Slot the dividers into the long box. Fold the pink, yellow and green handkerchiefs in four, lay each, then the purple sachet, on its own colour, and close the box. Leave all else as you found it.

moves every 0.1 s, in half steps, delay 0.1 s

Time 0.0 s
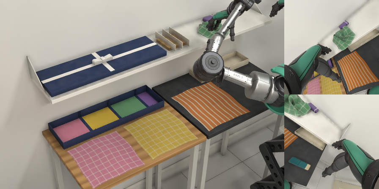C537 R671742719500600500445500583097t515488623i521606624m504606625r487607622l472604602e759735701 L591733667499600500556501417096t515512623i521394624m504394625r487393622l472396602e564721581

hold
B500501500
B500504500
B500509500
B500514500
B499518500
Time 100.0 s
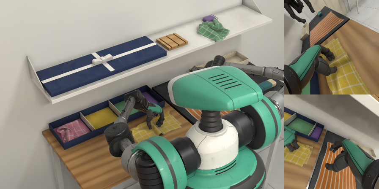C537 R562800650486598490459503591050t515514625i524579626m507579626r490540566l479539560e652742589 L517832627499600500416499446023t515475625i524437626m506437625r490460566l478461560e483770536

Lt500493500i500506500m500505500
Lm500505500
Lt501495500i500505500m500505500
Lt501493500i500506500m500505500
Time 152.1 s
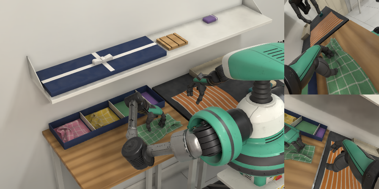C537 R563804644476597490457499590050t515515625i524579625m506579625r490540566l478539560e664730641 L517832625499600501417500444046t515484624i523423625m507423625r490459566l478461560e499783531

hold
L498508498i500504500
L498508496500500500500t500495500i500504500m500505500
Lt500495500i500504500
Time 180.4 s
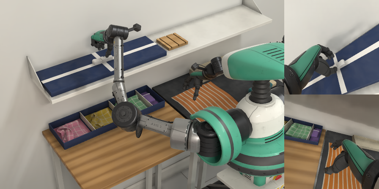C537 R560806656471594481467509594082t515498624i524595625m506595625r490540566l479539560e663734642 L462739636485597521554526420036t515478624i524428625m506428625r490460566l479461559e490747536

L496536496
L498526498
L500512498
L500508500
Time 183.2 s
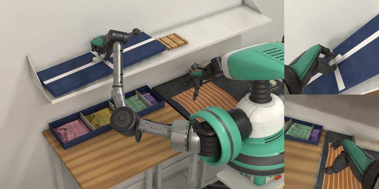C537 R560806656471594481467509594082t515498624i524595625m506595625r490540566l479539560e663734642 L464739632486597521555526420021t516470624i523434625m506434625r490458557l478459552e488748532

L543482429t499492498i500503499m500503499r500499500
L550488417e483504433
L555490410m500504499r500500499
L557494410
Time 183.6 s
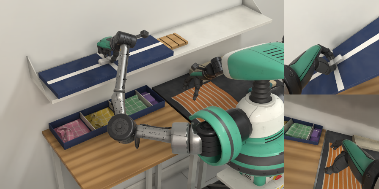C537 R560806656471594481467509594082t515498624i524595625m506595625r490540566l479539560e663734642 L473737619485596522555526421021t515469624i524434625m506433625r490457557l478459552e486749519

L557498412
L554508416
L550520419
L543538431
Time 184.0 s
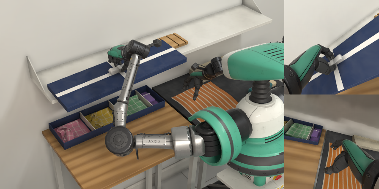C537 R560806656471594481467509594082t515498624i524595625m506595625r490540566l479539560e663734642 L485739600485596522555527421021t515469624i524434625m506434625r490457556l478459551e485750504

L536556445
L525578464496500498500
L514594477494500496500
L505604490492500495500
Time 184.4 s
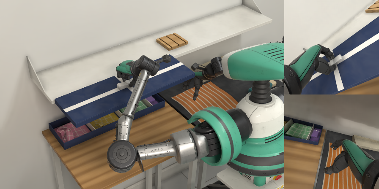C537 R560806656471594481467509594082t515498624i524595625m506595625r490540566l479539560e663734642 L491751592485597521555525420021t515469624i524434625m506434625r490457556l478459551e488750488

L500610498494500496500
L500612502494500496500
L498612504
L495604514
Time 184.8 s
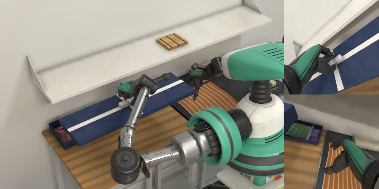C537 R560806656471594481467509594082t515498624i524595625m506595625r490540566l479539560e663734642 L491773591489598517556520419021t515469624i524434625m506434625r490457556l478459551e490750482

L490594527504500502500e497520508
L483580547510500505500e494536526
L474568560515500509500
L471558570515498509500
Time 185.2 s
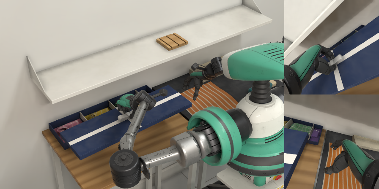C537 R560806656471594481467508594082t515498624i524595625m506595625r490540566l479539560e663734642 L487794600486597522555526420021t515469624i524434625m506434625r490457556l478459551e490757486

L466548574515498509500
L464538576512500507500
L462532575508500505500
L460524575
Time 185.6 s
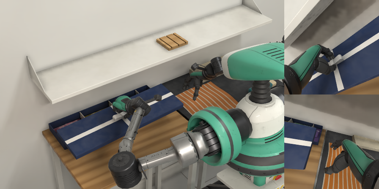C537 R560806656471594481467508594082t515498624i524595625m506595625r490540566l479539560e663734642 L480802613482594528554533422021t515469624i524434625m506434625r490457556l478459551e490768497

L460522575
L461518571e507526567
L463516567e507516563
L468510556e506510553
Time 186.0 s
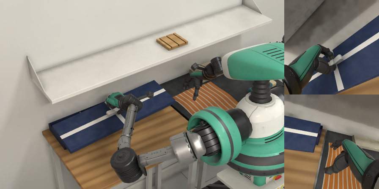C537 R560806656471594481467508594082t515498624i524595625m506595625r490540566l479539560e663734642 L471808630482594529554534423021t515469624i524434625m506434625r490457556l478459551e491774511

L477508542e507508541
L486504525
L493498514
hold
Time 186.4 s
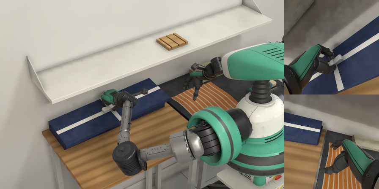C537 R560806656471594481467509594082t515498624i524595625m506595625r490540566l479539560e663734642 L468809636482594529554534423021t515469624i524434625m506434625r490457556l478459551e492775517

hold
hold
hold
L496502504
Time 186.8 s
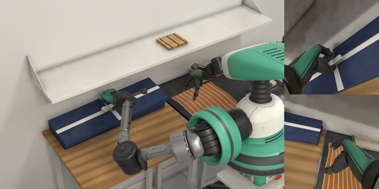C537 R560806656471594481467509594082t515498624i524595625m506595625r490540566l479539560e663734642 L467809636481594529554535423021t515469624i524434625m506434625r490457556l478459551e492775517

L491508509498502500500
L487514517
L487516519498502500500
L491520513498502500500
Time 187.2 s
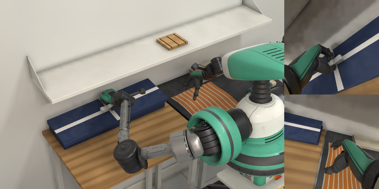C537 R560806656471594481467509594082t515498624i524595625m506595625r490540566l479539560e663734642 L465812639482594528553533422021t515469624i524434625m506434625r490457556l478459551e492776520

L498520506
L504516504
L508508507500500502500
L509502511
